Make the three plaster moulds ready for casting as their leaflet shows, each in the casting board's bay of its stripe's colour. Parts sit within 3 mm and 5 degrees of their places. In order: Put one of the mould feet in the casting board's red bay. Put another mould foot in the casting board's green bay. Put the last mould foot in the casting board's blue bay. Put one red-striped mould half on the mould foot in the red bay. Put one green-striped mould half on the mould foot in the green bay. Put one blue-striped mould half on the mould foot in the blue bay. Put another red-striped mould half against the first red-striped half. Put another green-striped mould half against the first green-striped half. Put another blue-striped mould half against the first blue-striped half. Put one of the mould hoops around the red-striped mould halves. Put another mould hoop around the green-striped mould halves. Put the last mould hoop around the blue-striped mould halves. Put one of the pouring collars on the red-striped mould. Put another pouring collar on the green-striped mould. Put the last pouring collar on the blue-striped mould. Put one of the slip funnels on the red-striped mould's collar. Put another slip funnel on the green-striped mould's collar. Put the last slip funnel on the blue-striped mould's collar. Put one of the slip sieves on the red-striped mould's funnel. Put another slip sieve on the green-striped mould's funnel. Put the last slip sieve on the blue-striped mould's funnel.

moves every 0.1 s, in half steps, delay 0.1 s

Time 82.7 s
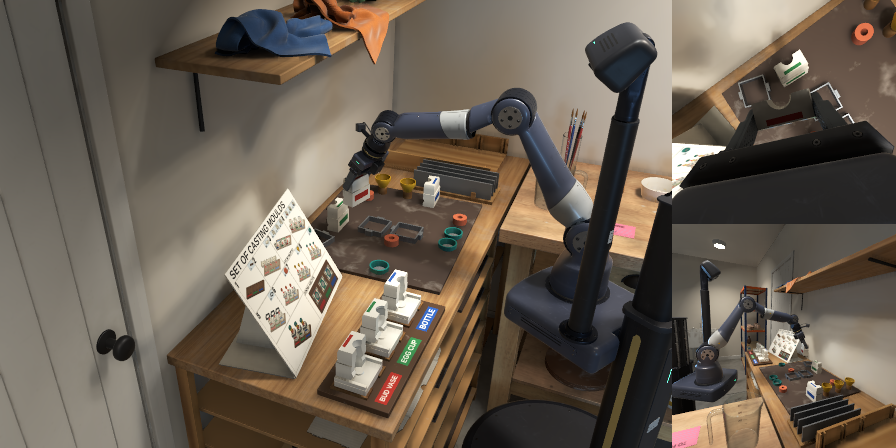C531 R513718664465588532565498576074e610641617

R507494370500492498500
R507494370500492498500
R506496368500492500500
R508496367500492500500
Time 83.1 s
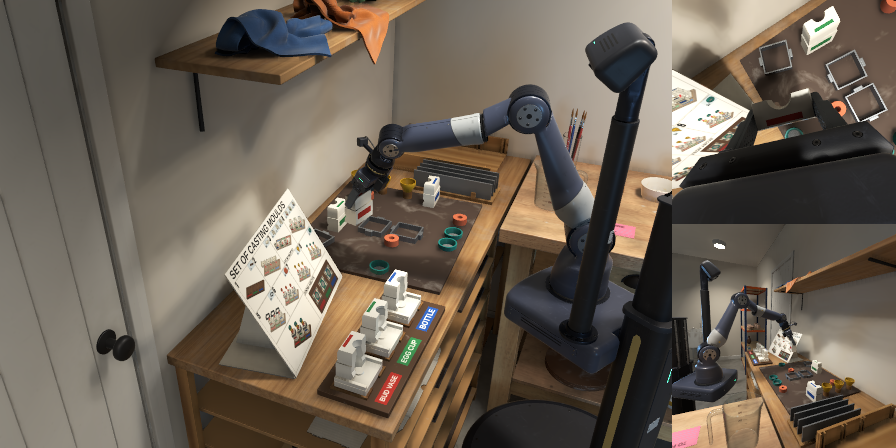C531 R514717640464588531561497579074e614637606

R507496370500492498500
R507494370500492498500
R507496372500492500500
R507496370500492500500
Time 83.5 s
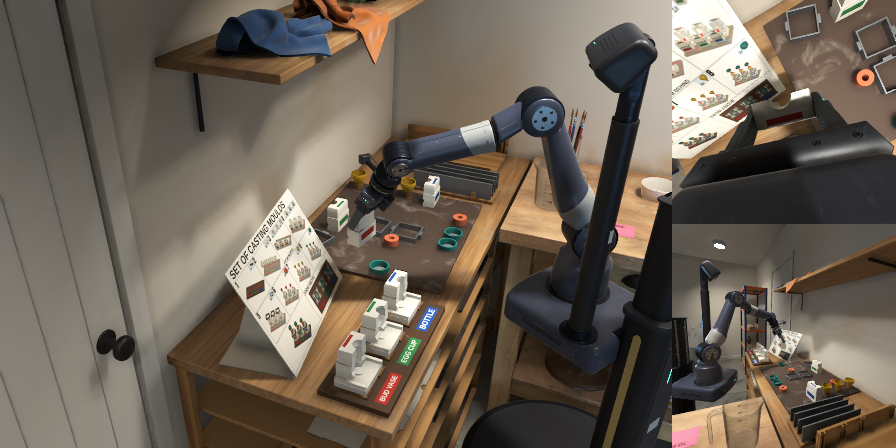C531 R515717611463588529556496583074e616636596

R507496372500492500500
R507496372500492500500
R507496372500492500500
R505496372500492500500
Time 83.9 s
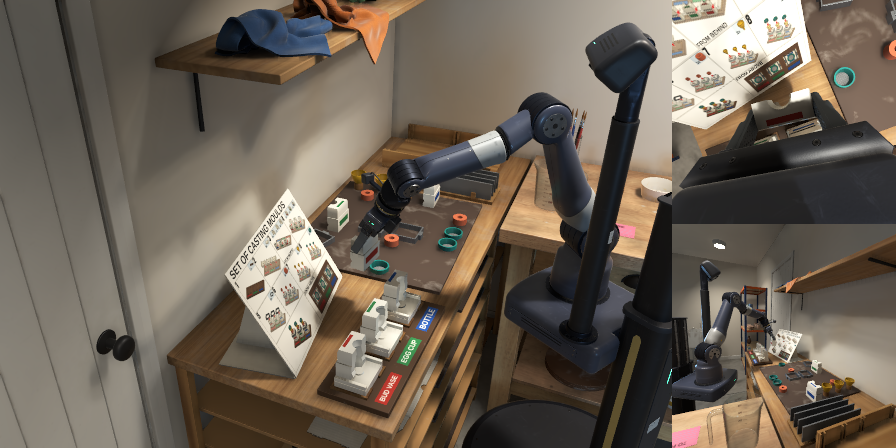C531 R516717583462588528551495586074e615637586

R506496374500494500500
R507496372500494500500
R507496370500494500500
R505498372500494500500
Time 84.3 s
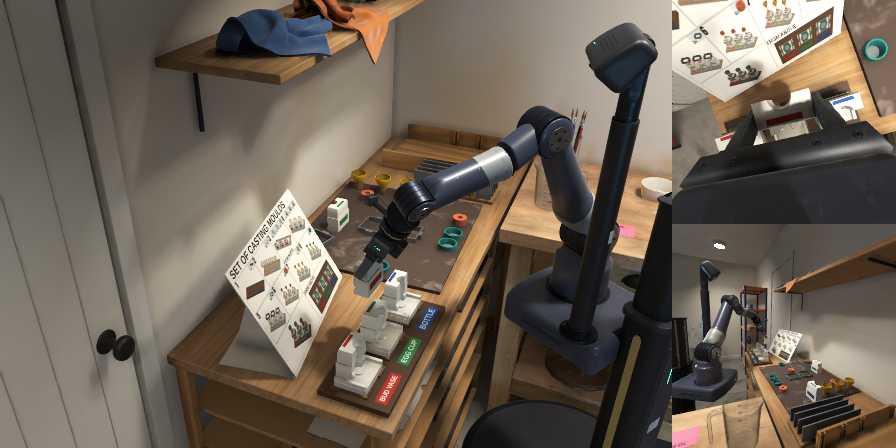C531 R517716551461588526547494588074e612642574

R507502372500494500500
R508510376500494500500
R507534390500494500500
R505558409
